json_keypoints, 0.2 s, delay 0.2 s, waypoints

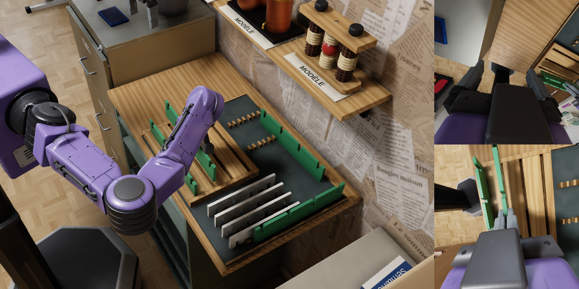R 406 -313 121, 10 44 -89, 97 -22 0, 8. L 537 40 284, 0 0 -100, 0 -100 0, 94. Base. Camera -134 -987 1019, 47 49 -74, 72 -69 0
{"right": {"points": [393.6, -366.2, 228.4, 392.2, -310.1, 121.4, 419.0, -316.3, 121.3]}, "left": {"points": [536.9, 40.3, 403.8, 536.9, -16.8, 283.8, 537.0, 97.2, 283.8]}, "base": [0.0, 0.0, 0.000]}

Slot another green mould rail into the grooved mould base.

{"right": {"points": [393.1, -364.4, 221.7, 396.2, -309.7, 114.5, 415.7, -314.3, 114.5]}, "left": {"points": [536.7, 40.4, 403.8, 536.7, -16.8, 283.9, 536.7, 97.2, 283.7]}, "base": [-0.2, 0.0, 0.000]}
